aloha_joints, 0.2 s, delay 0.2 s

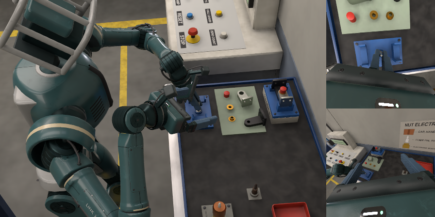R joints 65 56 -17 139 -106 85 39, 410 -175 354, 79 46 -40, 50 -87 -1, 110. L joints 53 34 -59 122 -133 98 51, 441 94 45, 39 -13 -91, -32 -95 0, 9. Torso joints 467. Base. Camera 334 -886 1173, -1 66 -75, 100 -6 -7
[0.926, 0.592, -1.024, 2.126, -2.320, 1.702, 0.896, 0.08, 1.130, 0.970, -0.295, 2.421, -1.857, 1.483, 0.673, 1.00, 0.467, 0.000, 0.000, 0.000]

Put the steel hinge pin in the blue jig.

[0.924, 0.592, -1.026, 2.126, -2.322, 1.701, 0.896, 0.21, 1.130, 0.970, -0.295, 2.421, -1.856, 1.483, 0.673, 1.00, 0.467, 0.000, 0.000, 0.000]
